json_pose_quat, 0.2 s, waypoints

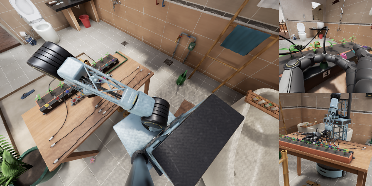R 822 152 94, 94 -33 -11, -33 -94 0, 5, tips 0 -18 158, 30 95 176, 0 10 161, -30 95 176. Base. Camera -8 164 829, 39 -30 -87, -61 -79 0
{"arm": {"position": [0.822, 0.152, 0.094], "rotation": [0.113, 0.733, -0.125, 0.659], "gripper": 0.005, "thumb": [0.000, -0.018, 0.158], "index": [0.030, 0.095, 0.176], "middle": [0.000, 0.010, 0.161], "ring": [-0.030, 0.095, 0.176]}, "base": [0.000, 0.000, 0.000]}

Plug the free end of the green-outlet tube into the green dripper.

{"arm": {"position": [0.822, 0.152, 0.096], "rotation": [0.114, 0.733, -0.124, 0.659], "gripper": 0.006, "thumb": [0.000, -0.019, 0.158], "index": [0.030, 0.094, 0.176], "middle": [0.000, 0.011, 0.161], "ring": [-0.030, 0.094, 0.176]}}
